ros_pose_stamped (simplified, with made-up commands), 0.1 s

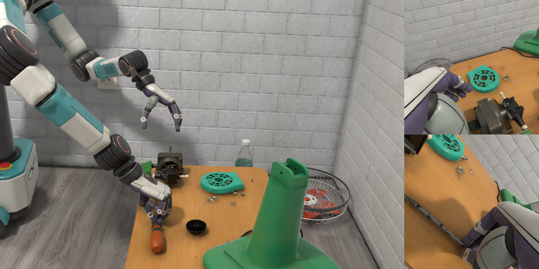R 533 -544 281, 0 -16 -99, 100 -10 2, 0, tips 15 40 121, 24 54 121, 6 54 123, -8 28 65, -17 31 56. L 579 -262 423, -14 -45 -88, -98 16 7, 88, tips 15 4 122, 21 -98 120, 4 -99 123, -13 -100 119, -28 -98 101. Camera 435 -1469 951, 20 89 -41, 98 -20 4
right_pose: {position: {x: 0.5332, y: -0.5442, z: 0.2809}, orientation: {x: 0.739, y: 0.670, z: -0.052, w: 0.059}}
right_gripper: {position: 0.0000}
right_thumb: {thumb_x: 0.0149, thumb_y: 0.0400, thumb_z: 0.1215}
right_index: {index_x: 0.0239, index_y: 0.0545, index_z: 0.1211}
right_middle: {middle_x: 0.0059, middle_y: 0.0545, middle_z: 0.1227}
right_ring: {ring_x: -0.0080, ring_y: 0.0283, ring_z: 0.0649}
right_little: {little_x: -0.0168, little_y: 0.0306, little_z: 0.0565}
left_pose: {position: {x: 0.5794, y: -0.2619, z: 0.4232}, orientation: {x: 0.635, y: -0.733, z: 0.130, w: 0.205}}
left_gripper: {position: 0.0878}
left_thumb: {thumb_x: 0.0147, thumb_y: 0.0041, thumb_z: 0.1220}
left_index: {index_x: 0.0212, index_y: -0.0983, index_z: 0.1204}
left_middle: {middle_x: 0.0039, middle_y: -0.0992, middle_z: 0.1228}
left_ring: {ring_x: -0.0128, ring_y: -0.0997, ring_z: 0.1194}
left_little: {little_x: -0.0282, little_y: -0.0975, little_z: 0.1006}

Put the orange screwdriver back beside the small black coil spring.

right_pose: {position: {x: 0.5334, y: -0.5443, z: 0.2872}, orientation: {x: 0.739, y: 0.670, z: -0.052, w: 0.059}}
right_thumb: {thumb_x: 0.0199, thumb_y: 0.0720, thumb_z: 0.1025}
right_index: {index_x: 0.0199, index_y: 0.0385, index_z: 0.1141}
right_middle: {middle_x: 0.0049, middle_y: 0.0365, middle_z: 0.1117}
right_ring: {ring_x: -0.0080, ring_y: 0.0283, ring_z: 0.0619}
right_little: {little_x: -0.0168, little_y: 0.0316, little_z: 0.0565}
left_pose: {position: {x: 0.5793, y: -0.2619, z: 0.4234}, orientation: {x: 0.635, y: -0.733, z: 0.130, w: 0.205}}
left_index: {index_x: 0.0212, index_y: -0.0979, index_z: 0.1209}
left_middle: {middle_x: 0.0039, middle_y: -0.0996, middle_z: 0.1227}
left_ring: {ring_x: -0.0121, ring_y: -0.1002, ring_z: 0.1199}
left_little: {little_x: -0.0281, little_y: -0.0976, little_z: 0.1005}
